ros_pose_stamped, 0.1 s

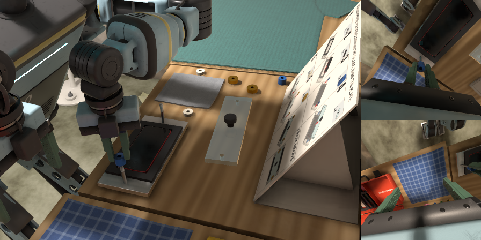R 359 -261 192, 0 0 -100, 0 100 0, 110. L 378 -62 95, 0 0 -100, 87 50 0, 20. Camera 799 -549 635, -39 70 -60, 90 42 -9
right_pose: {position: {x: 0.3588, y: -0.2611, z: 0.1923}, orientation: {x: 0.000, y: 1.000, z: 0.000, w: 0.000}}
right_gripper: {position: 0.1100}
left_pose: {position: {x: 0.3777, y: -0.0618, z: 0.0950}, orientation: {x: -0.499, y: -0.866, z: -0.002, w: 0.001}}
left_gripper: {position: 0.0198}

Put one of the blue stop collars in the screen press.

left_pose: {position: {x: 0.3776, y: -0.0619, z: 0.0920}, orientation: {x: -0.499, y: -0.866, z: -0.002, w: 0.001}}
left_gripper: {position: 0.0152}
